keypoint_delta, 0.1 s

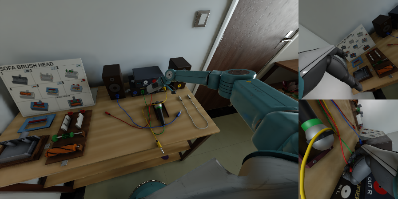R 11 500 522, -12 90 42, -96 0 -26, 3, tips 18 34 106, 18 60 108, 6 43 71. L -478 113 74, 0 100 0, 39 0 -92, 96, tips 15 12 123, 21 -106 124, 4 -106 125. Base. Head -23 47. Camera 531, 0 73 68, 100 0 0

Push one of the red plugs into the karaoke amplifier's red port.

R500500500504500501495500498t499498501i500502501m500500502 L500500500 B500500500 E501500
